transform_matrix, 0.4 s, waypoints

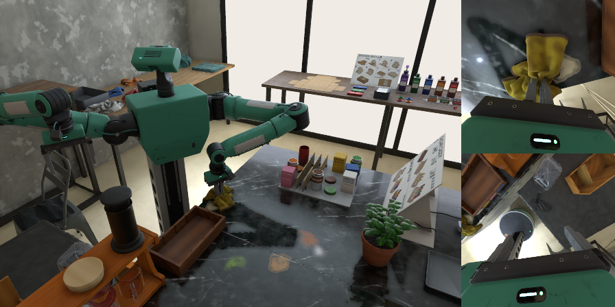R 383 -429 356, 0 0 -100, 0 -100 0, 110. L 361 84 31, -4 3 -100, -1 -100 -3, 8. Base. Camera 1383 -400 863, -77 41 -49, 49 87 -3
right matrix: 1.000 0.000 -0.002 0.383 0.000 -1.000 0.001 -0.429 -0.002 -0.001 -1.000 0.356; gripper: 0.110
left matrix: 0.999 -0.015 -0.042 0.361 -0.014 -1.000 0.027 0.084 -0.042 -0.026 -0.999 0.031; gripper: 0.008
base: 0.000 0.000 0.000

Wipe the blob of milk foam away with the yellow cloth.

right matrix: 1.000 0.000 -0.001 0.384 0.000 -1.000 0.000 -0.430 -0.001 0.000 -1.000 0.355
left matrix: 1.000 -0.016 -0.022 0.405 -0.015 -1.000 0.016 0.024 -0.022 -0.016 -1.000 0.024; gripper: 0.004
base: -0.001 0.000 0.000
